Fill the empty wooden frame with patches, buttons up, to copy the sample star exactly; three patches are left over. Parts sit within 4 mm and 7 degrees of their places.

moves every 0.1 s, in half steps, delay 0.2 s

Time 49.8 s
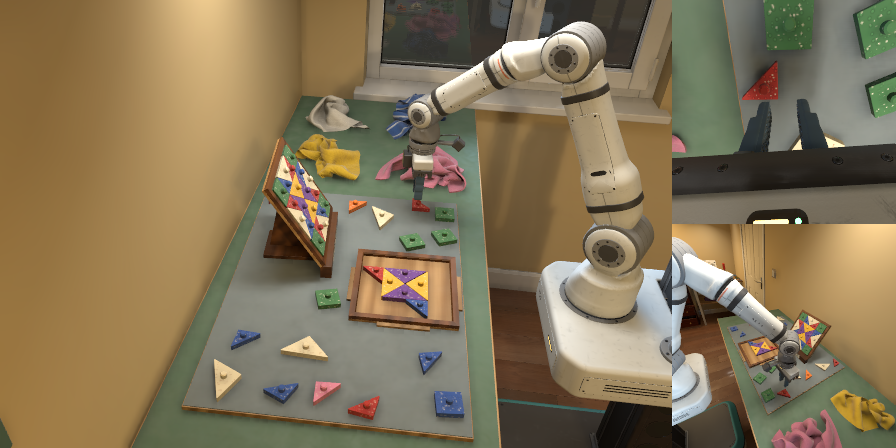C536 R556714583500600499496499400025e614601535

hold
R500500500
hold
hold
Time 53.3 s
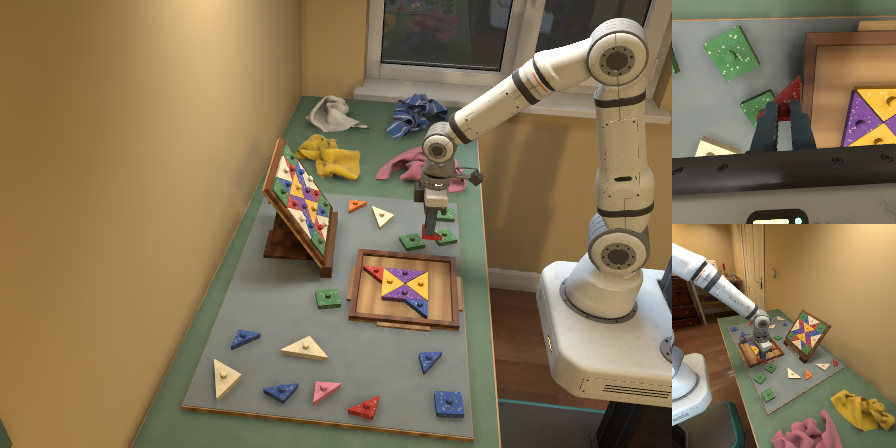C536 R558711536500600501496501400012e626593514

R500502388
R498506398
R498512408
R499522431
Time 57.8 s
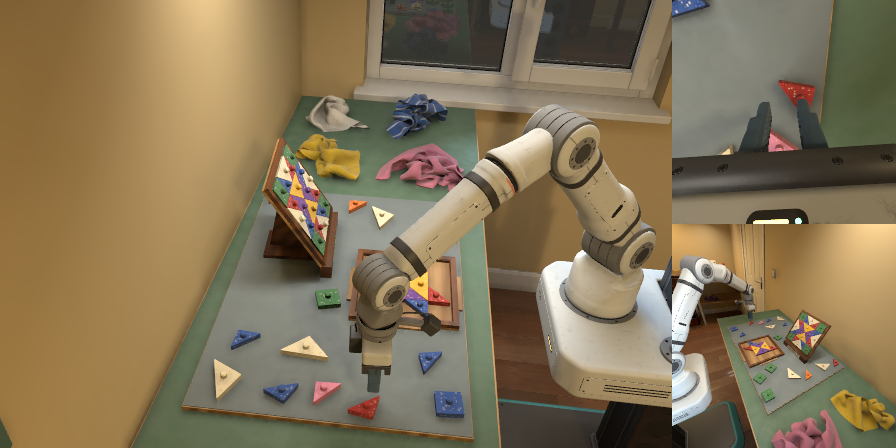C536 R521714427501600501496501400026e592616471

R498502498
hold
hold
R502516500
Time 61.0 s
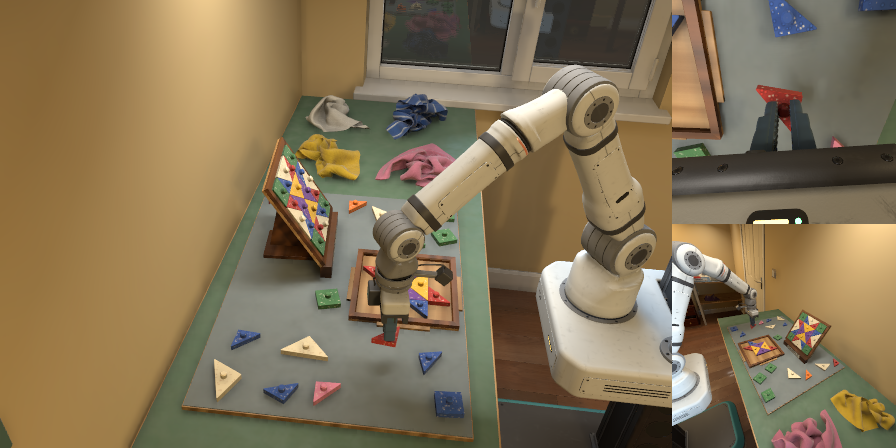C536 R531711458500600500503500400011e604603488

R538500605502494500500
R538498605500494500500
R538498605500494498500
R537500605502496498500
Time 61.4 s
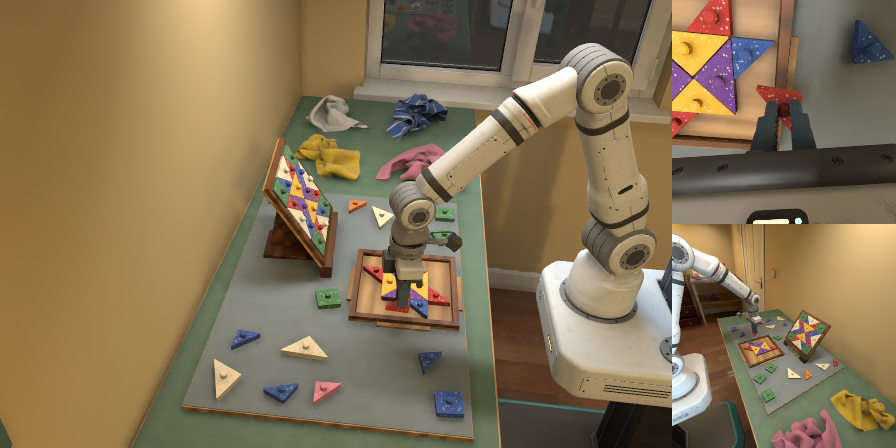C536 R539711481500600500507500400011e612597498

R538502607502496500500
R537504601502494500500
R533508592502494498500
R526516574502496498500
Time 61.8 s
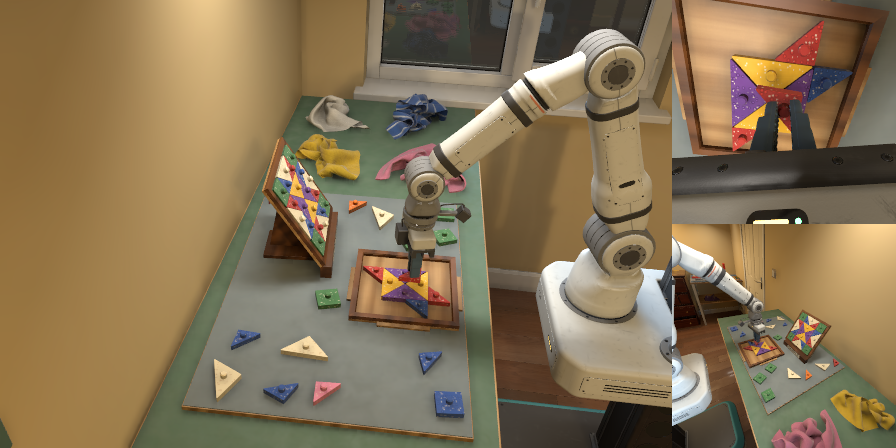C536 R547711504500600500511500401011e619594506

R518524554
R510522533500498500500
R504510513
R502502502
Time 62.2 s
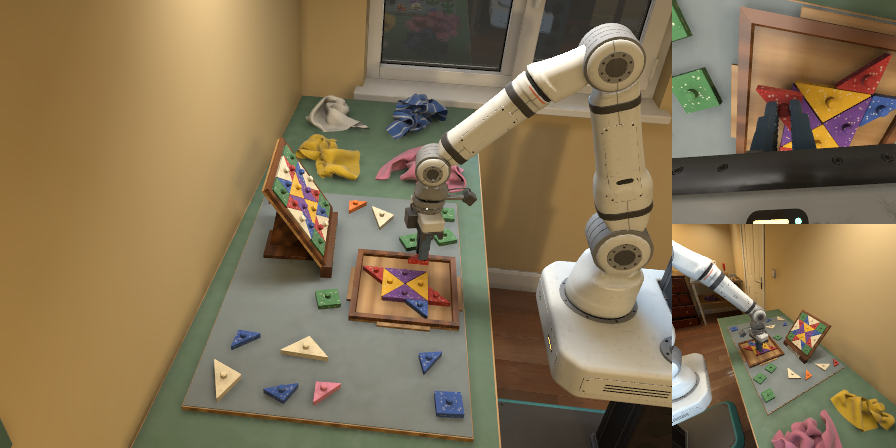C536 R553714521500600500514500401011e621594511

R500500500
hold
hold
hold
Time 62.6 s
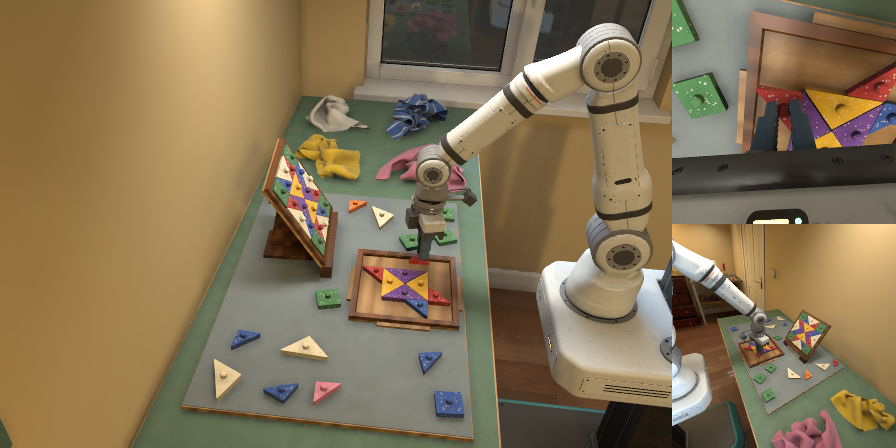C536 R553716522500600500515500401011e620594511

R500510500
R498520498
R498524498
R498522498
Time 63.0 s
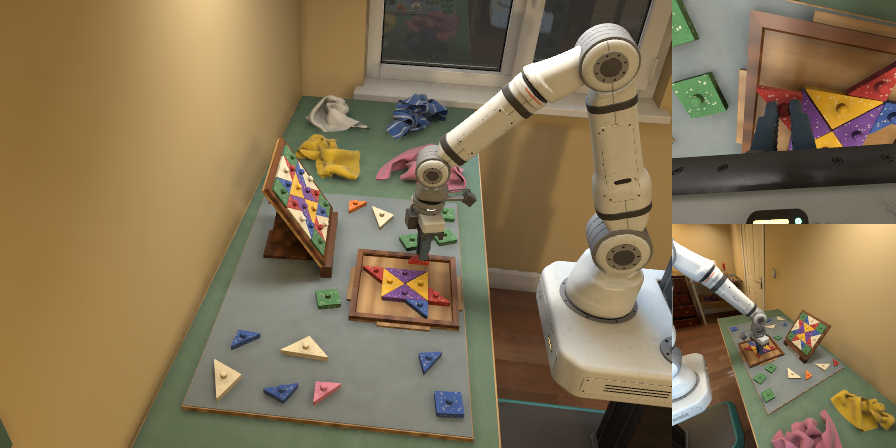C536 R553717522500600500515500401011e619594511

R500518498
R500512498
R500506498
hold
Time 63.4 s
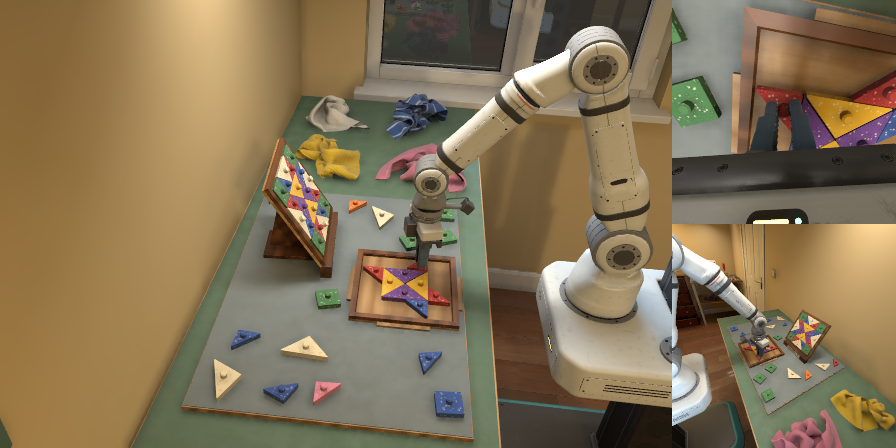C536 R553721522500600500515500401011e616596512

hold
R500500500500500500514
hold
hold
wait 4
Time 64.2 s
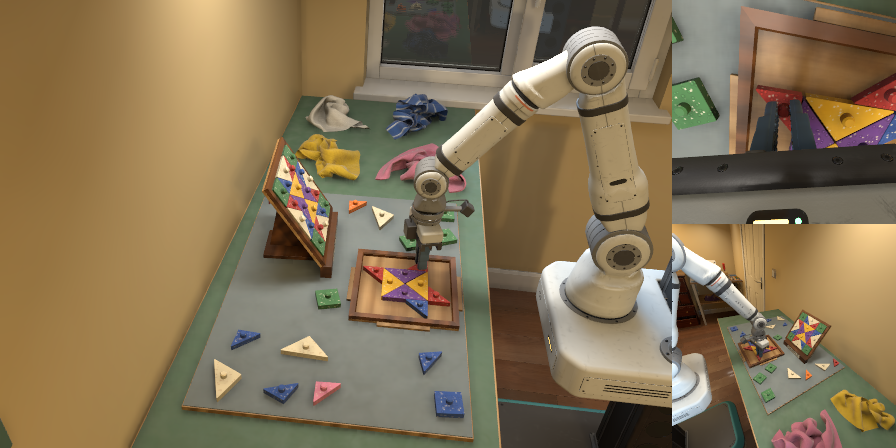C536 R553722522500600500515500401011e615596512

hold
R500496500
R500482500
R498466498
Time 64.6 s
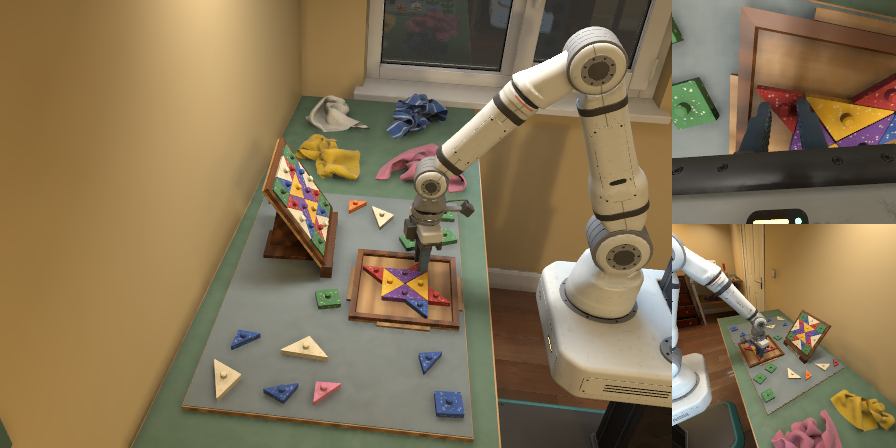C536 R553722522500600500515500401025e615596512

R485456483
R468458463
R452470442
R442484430
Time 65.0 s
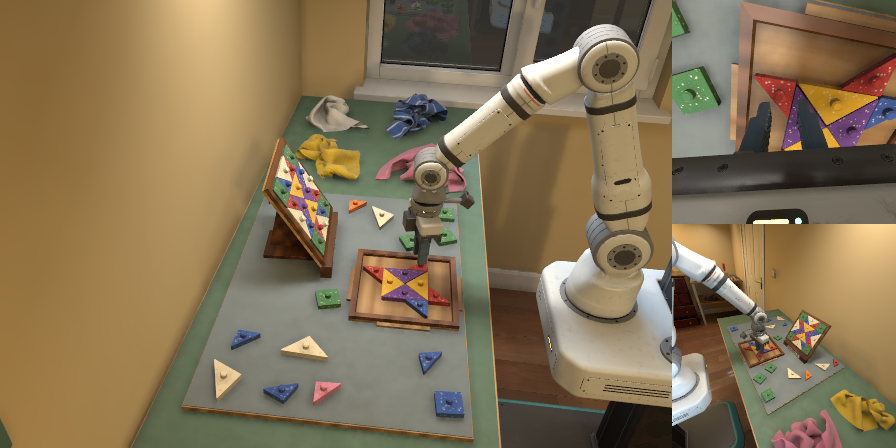C536 R550715519500600500515500401025e619594511

R434492420
R429496415
R429498415
R429500415
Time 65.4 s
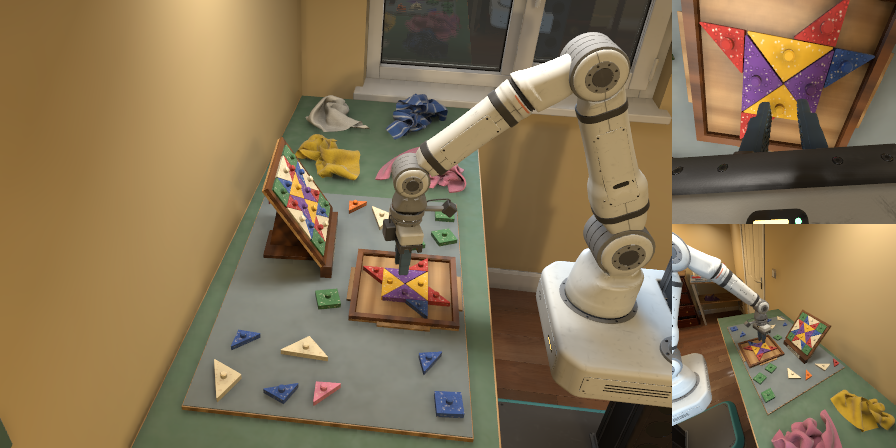C536 R538711503500600500515500401025e613596506

R429500415
R429500415
R429500415500502502500
R429502415
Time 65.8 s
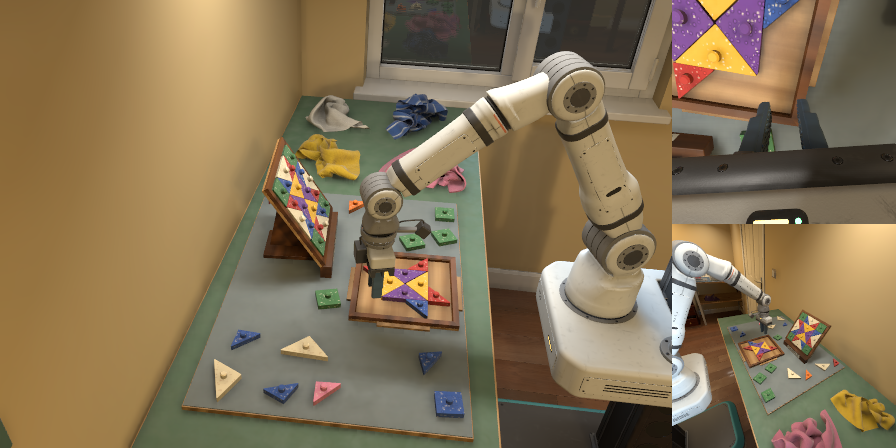C536 R522711484501600500515500401025e601602499

R431502415
R431500415
R429500415
R429500415
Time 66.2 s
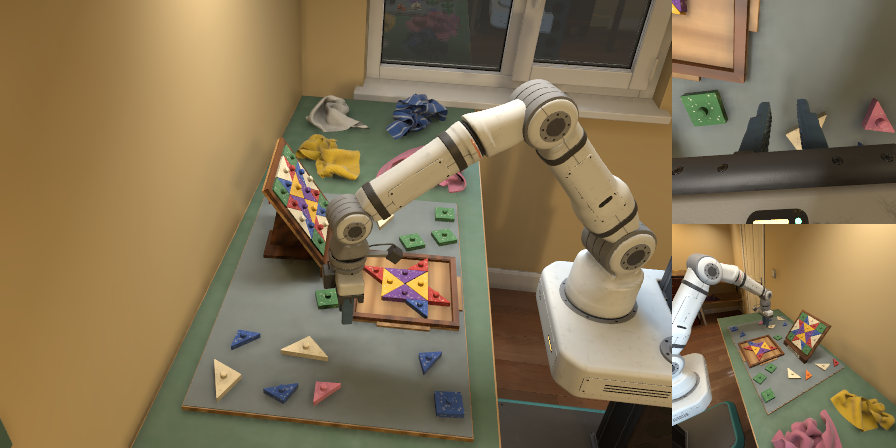C536 R507711466500600501514501401025e589612490

R429502415
R431504415
R436508422
R444514432
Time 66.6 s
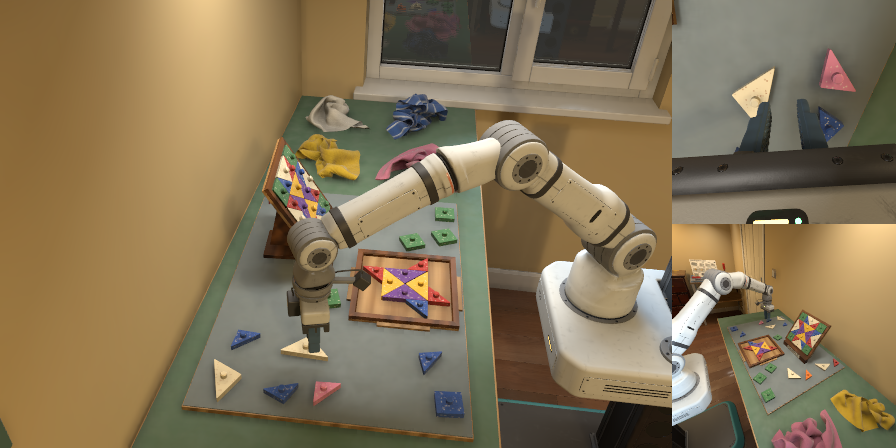C536 R492711447500600501514501401025e577626480

R459522449
R472528468
R485518485
hold
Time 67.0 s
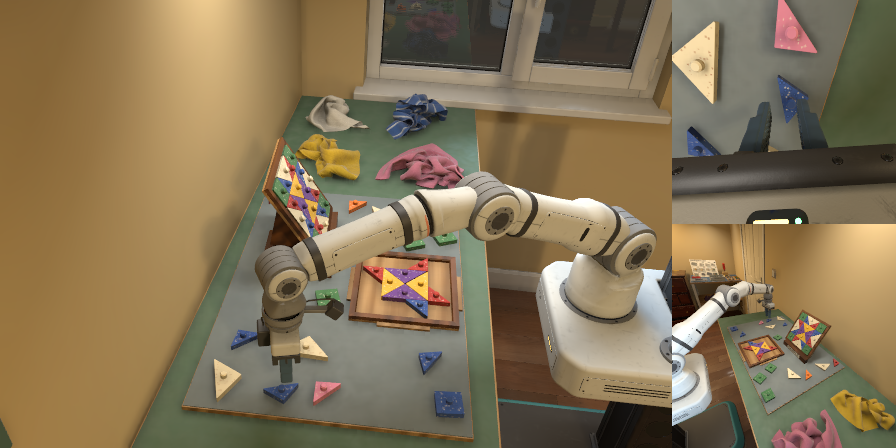C536 R482714434500600501514501401025e567646471

R498498498500502500500
R500500500
R500502500500500500500
hold
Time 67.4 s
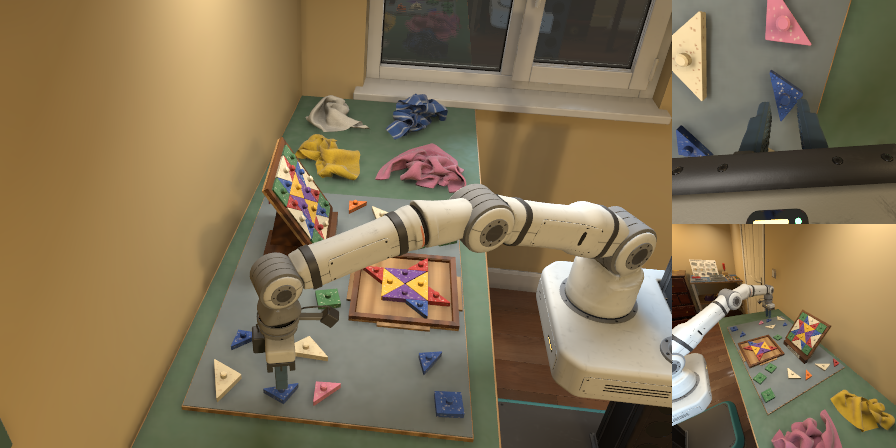C536 R480717432500600501513500401025e565652469

R500500500
R500518500
R500534500
R500532500
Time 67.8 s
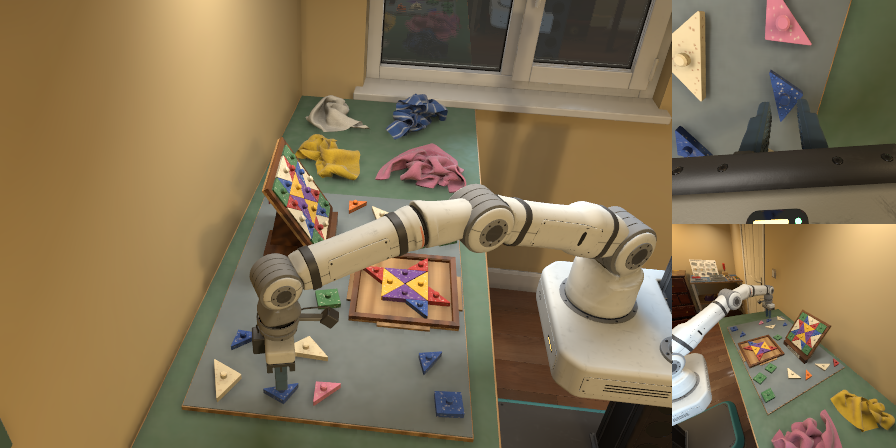C536 R480717432500600500514500401025e565652469

R500520500
R500508500
hold
hold
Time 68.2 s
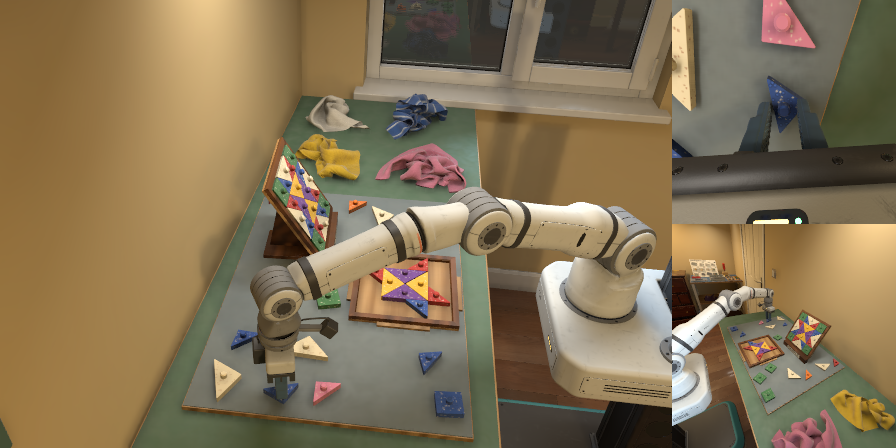C536 R480723432500600500514500401025e564653469

hold
R502500500500500500482
hold
hold
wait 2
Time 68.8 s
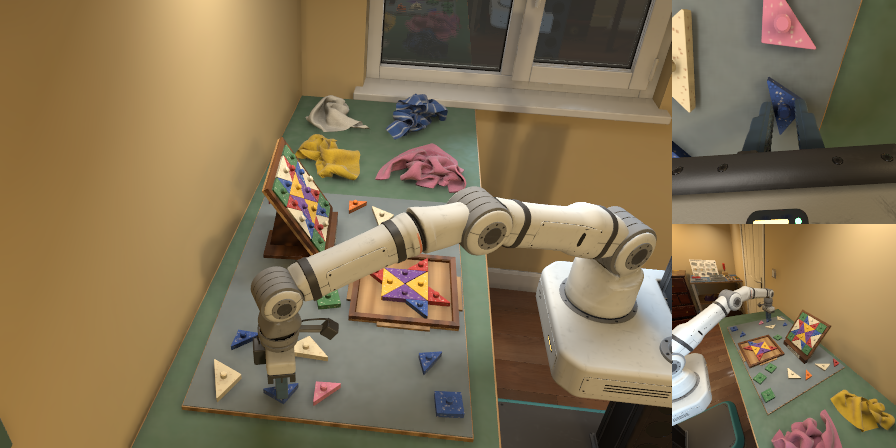C536 R480724432500600500514500401017e564653469

hold
R500486500
R500462500
R506446509500498500500
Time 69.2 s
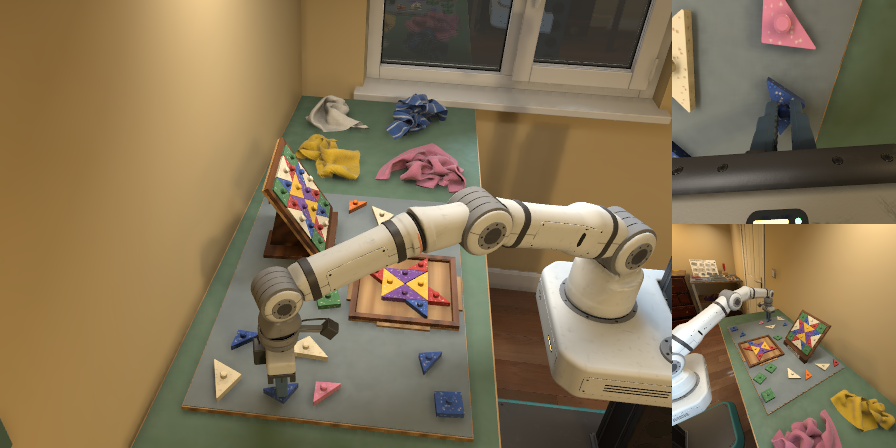C536 R480723432500600500514500401011e564653469

R517446526500494500500
R530460545500492500500
R543474561500488500500
R551486575500486500500
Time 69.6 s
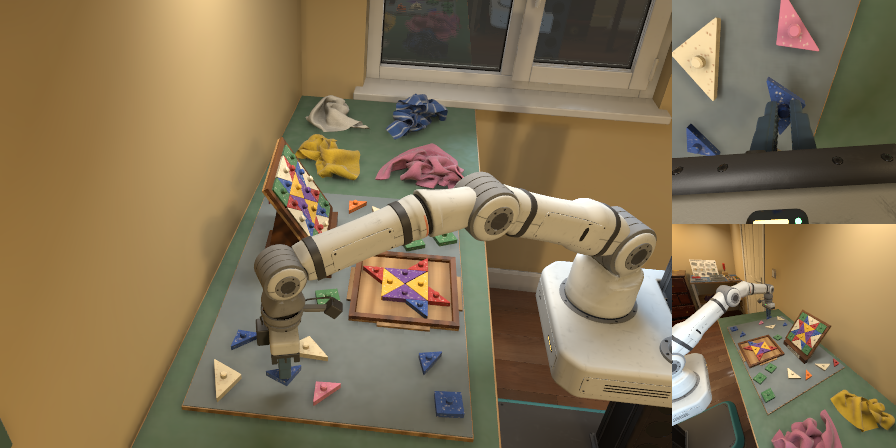C536 R482714434500600500516500401011e567646471

R554492580500486500500
R553496582500484498500
R556498580500484498500
R555498582500484498500
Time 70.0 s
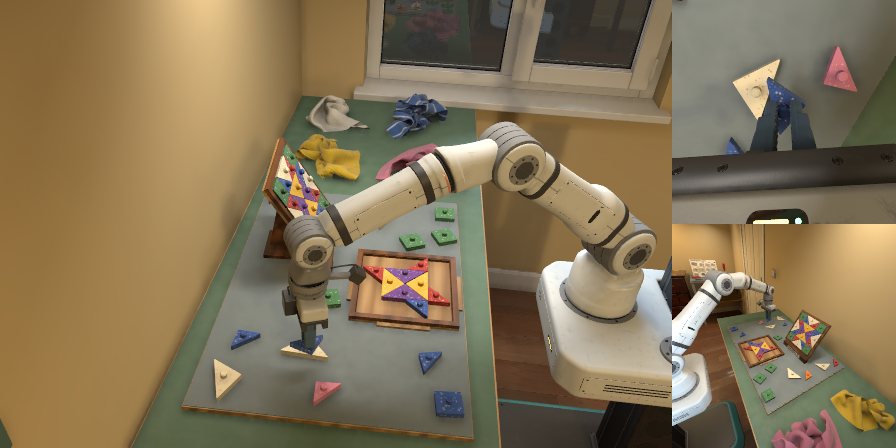C536 R493711452499600500526500404011e576627480

R555498582500484500500
R555498582502484500500
R555498582502484498500
R555498582500486498500
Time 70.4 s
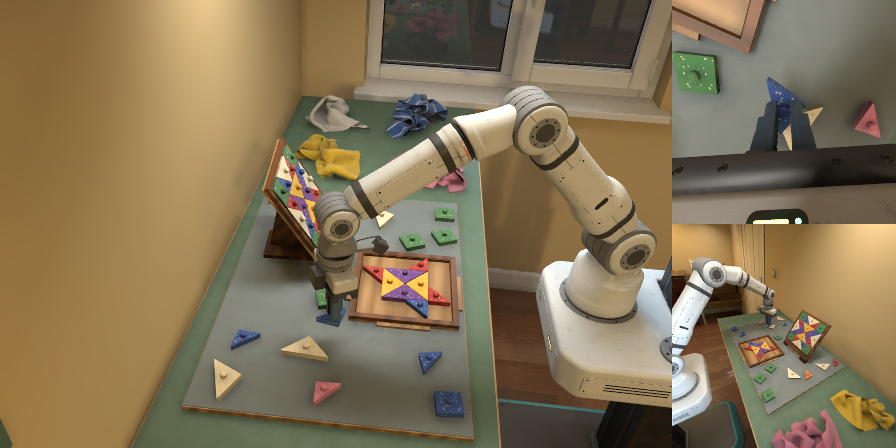C536 R505711470499600499538500408011e586615490

R555500582500486498500
R552504577500484500500
R547510570500486500500
R540516557502490498500
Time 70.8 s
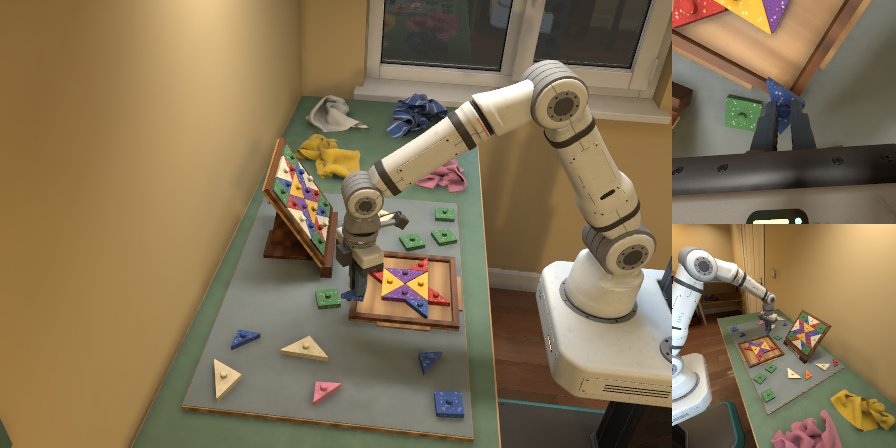C536 R517711488500600500548500413011e595606498

R529522540502492498500
R516520523
R506512511500498500500
hold
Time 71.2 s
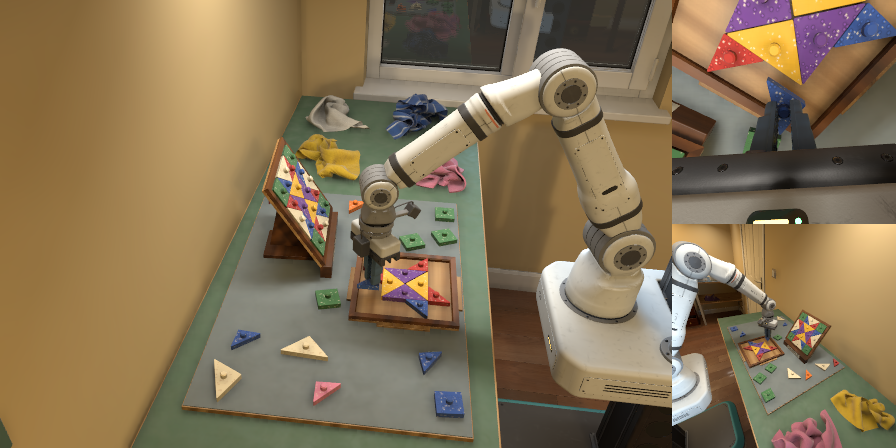C536 R524715499500600500555500416011e600603503

hold
hold
R502512498
R504524499
R504526501
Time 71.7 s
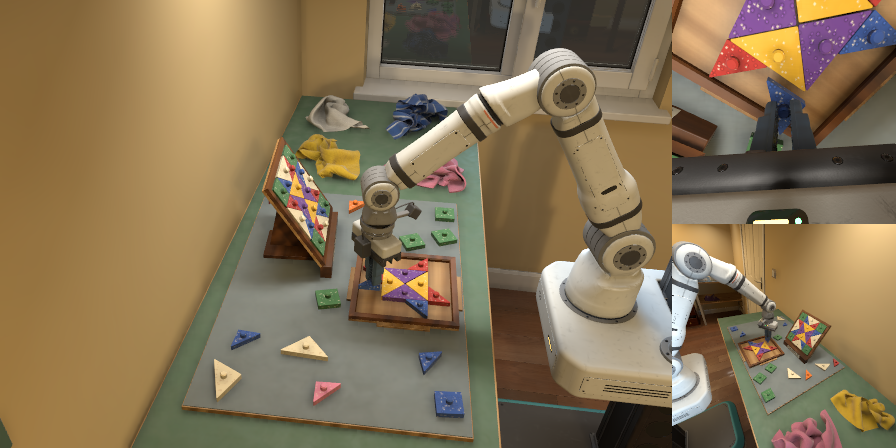C536 R524716500500600500555500417011e600603504

R502522500
R502518500
R502512498
hold
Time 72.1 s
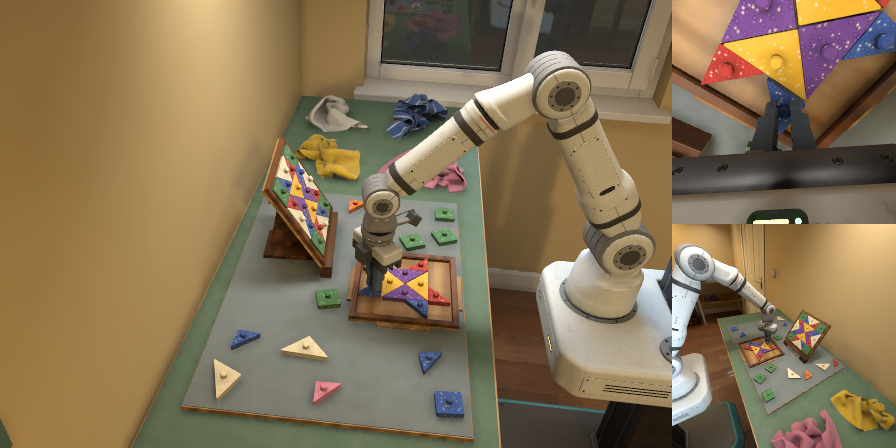C536 R525721500500600500555500417011e597604504

R502500500
hold
hold
R500500500500500500514
hold
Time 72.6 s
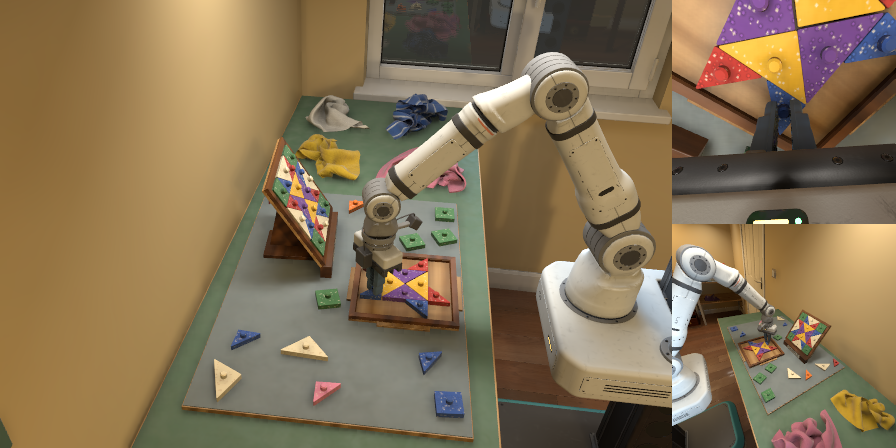C536 R525722500500600500555500417011e597605504

hold
hold
hold
hold
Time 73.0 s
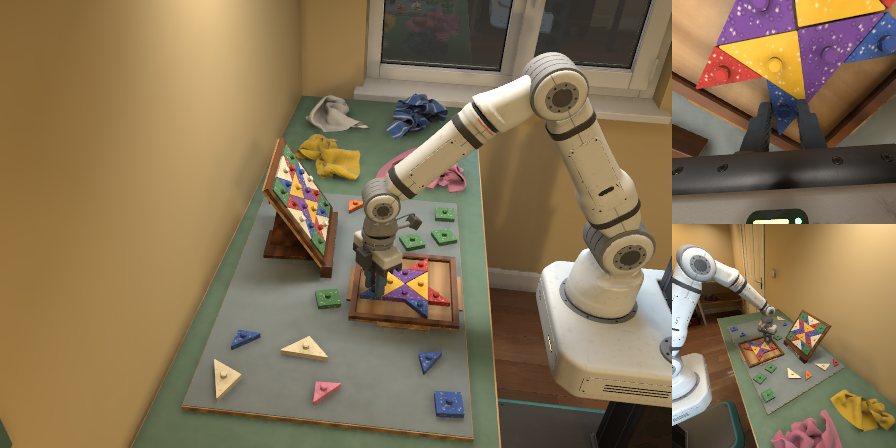C536 R525722500500600500555500417025e597605504

R500490500
R500474500
R491460494500504502500
R471454484497508504500
R446460473497514506500
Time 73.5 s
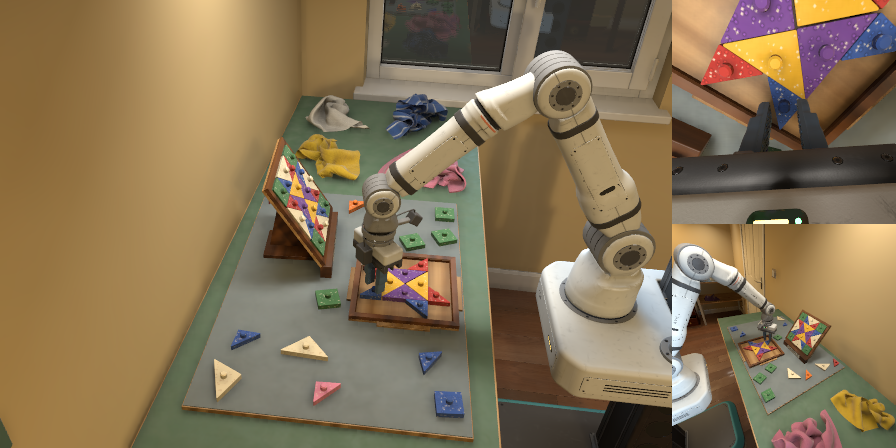C536 R525719499500600500555500416025e598604504

R428474463497518507500
R415488457496522509500
R405494453494524511500
R403498453494524511500
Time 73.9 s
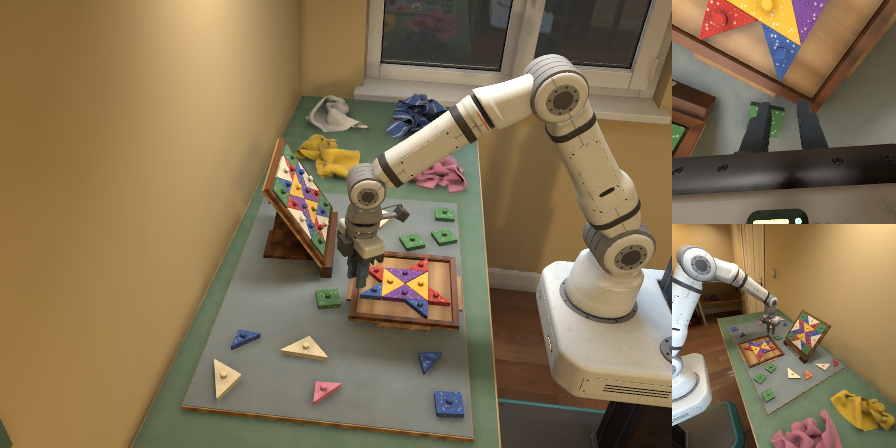C536 R513711493495600498545500411025e596605502

R403498453495526513500
R403500453497526514500
R403500453497524514500
R403500453497524514500
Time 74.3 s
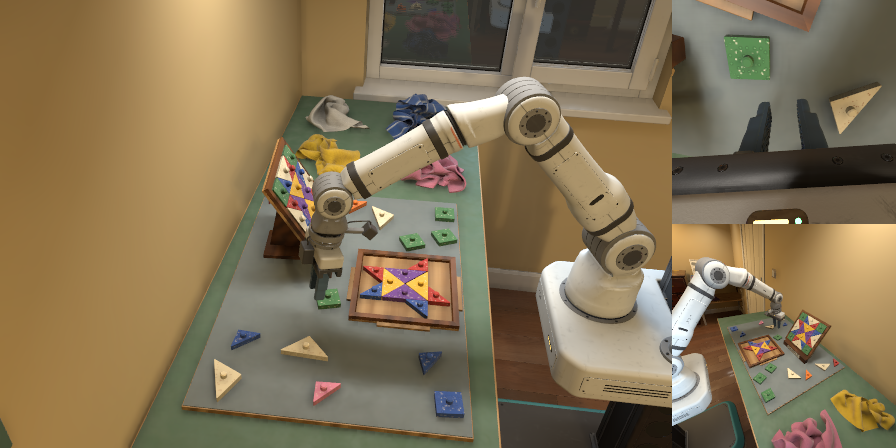C536 R492711482486599496527500404025e585614498

R403500453497526514500
R407504455500524512500
R414512461500522512500
R431520468500518512500
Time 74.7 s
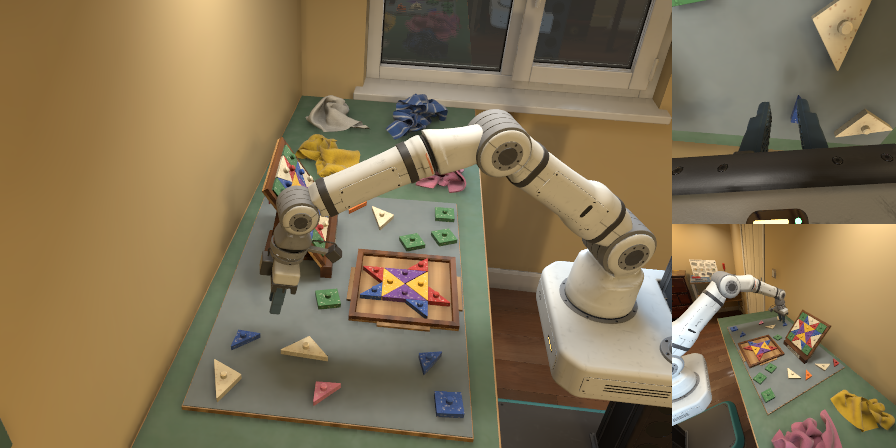C536 R471711472477597498509500400025e573627492

R452526476498514508500
R472522486499508506500
R487512495
hold
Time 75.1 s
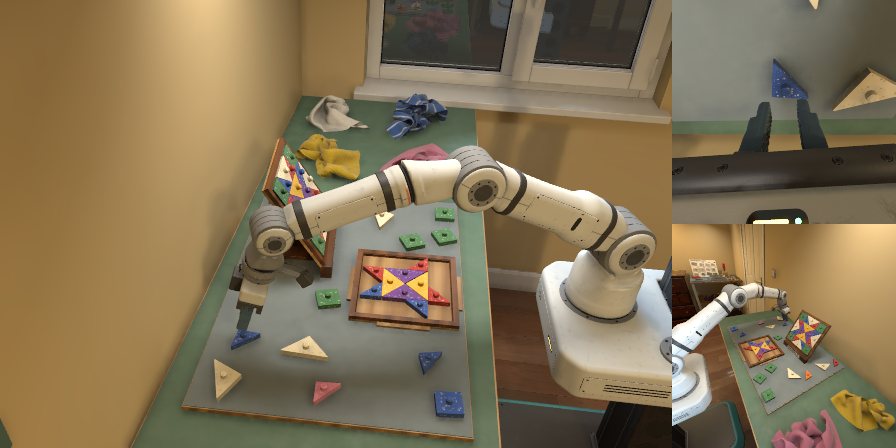C536 R458715465472596501497500400025e564642487

hold
hold
R500516500
R502532500
R502532500
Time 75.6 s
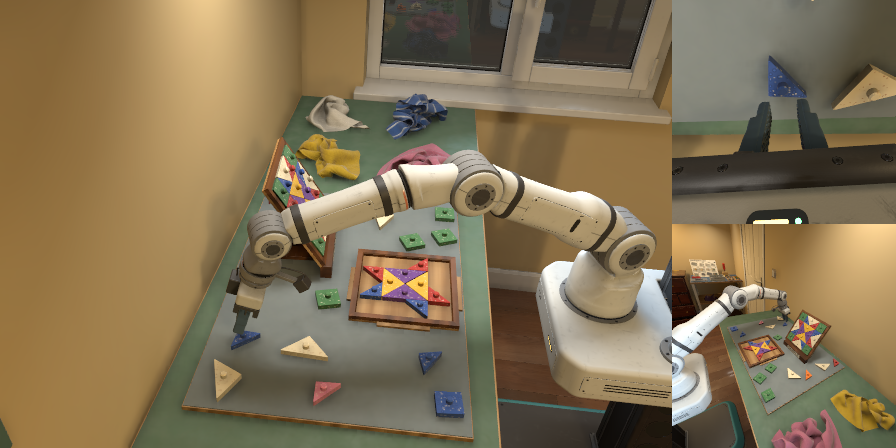C536 R457716465471596501496500400025e563644486

R500520500
R500510500
hold
hold
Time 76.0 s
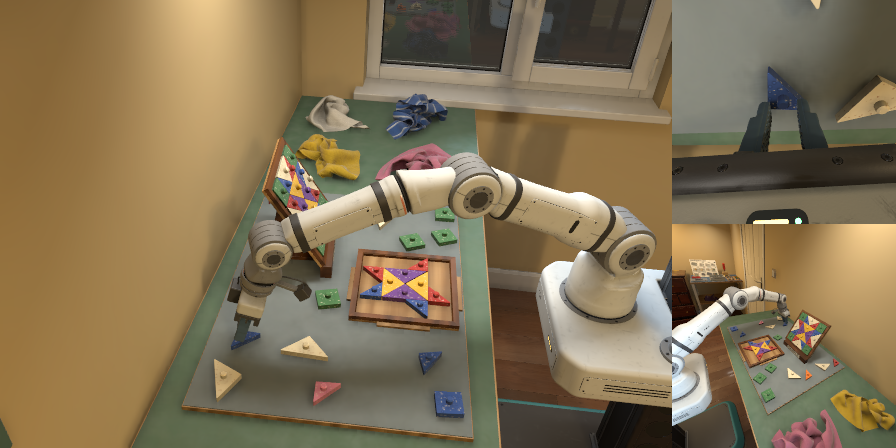C536 R457722465471596501496500400025e562646486

hold
hold
R502500500500500500482
hold
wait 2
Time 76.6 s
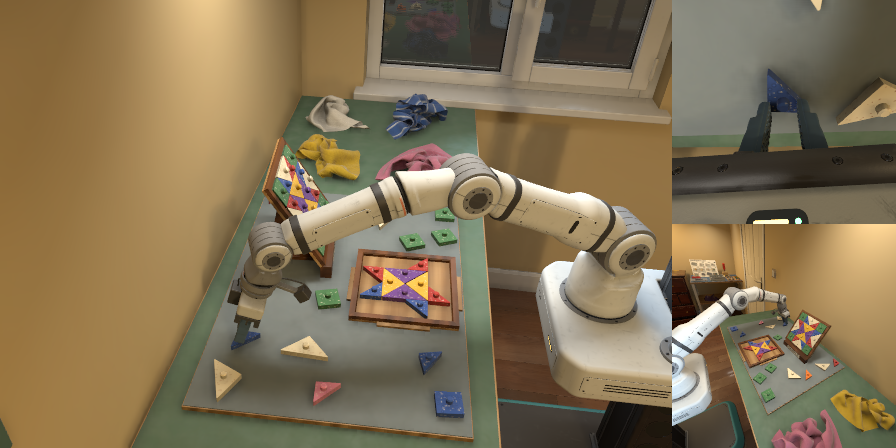C536 R457723465471596501496500400025e562646486

hold
hold
hold
hold
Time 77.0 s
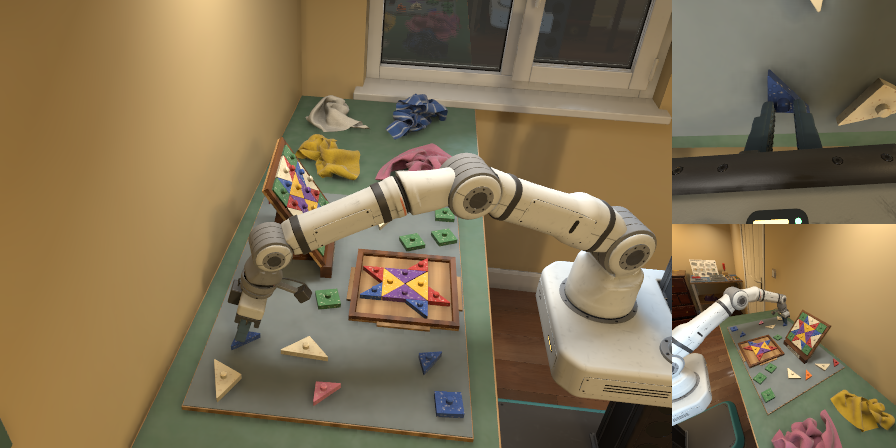C536 R457723465471596501496500400014e562646486

R500496500
R500474500
R504452501
R521446508
R541454518
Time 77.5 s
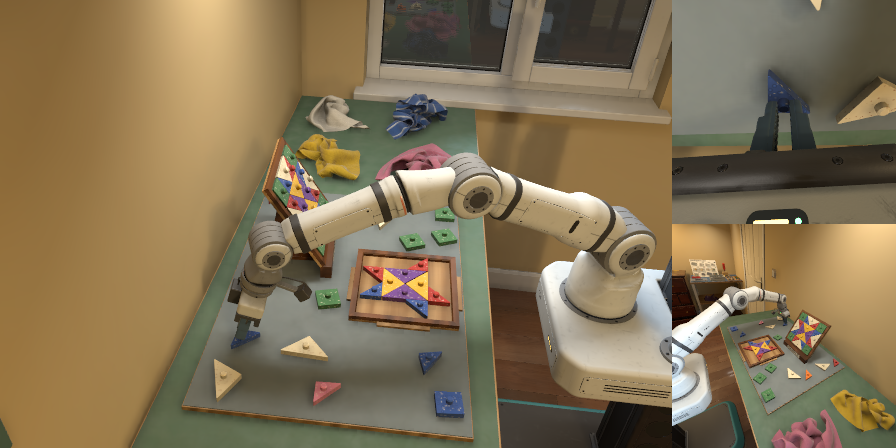C536 R457721465471596501496500400011e563645486

R566468529500498498500
R584480537
R594490541500498500500
R597494544500498500500
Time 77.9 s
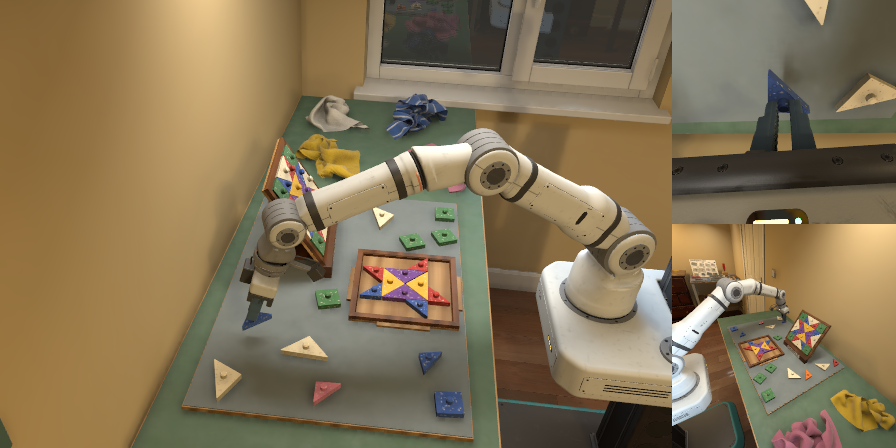C536 R465711469471596501497500400011e570632489

R599498544500498498500
R599500544500498498500
R599500544500498498500
R601498544500498498500
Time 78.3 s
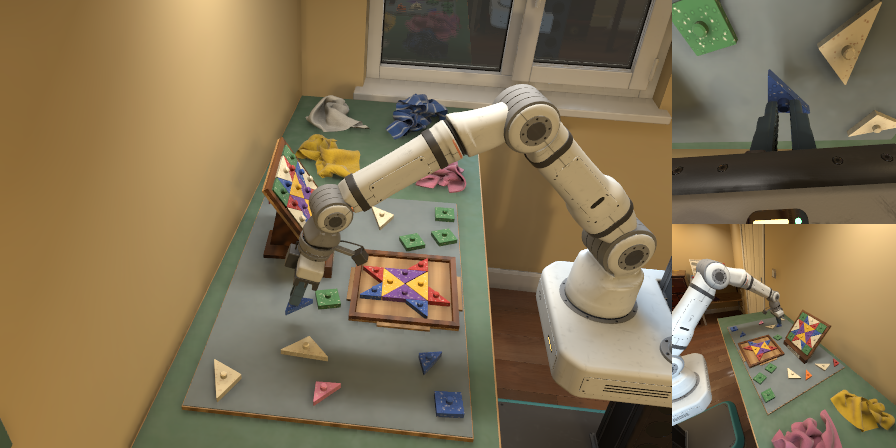C536 R486710478470595500498500400011e586614494

R599498544500498498500
R599500544500498498500
R599500546500498498500
R599500544500498498500
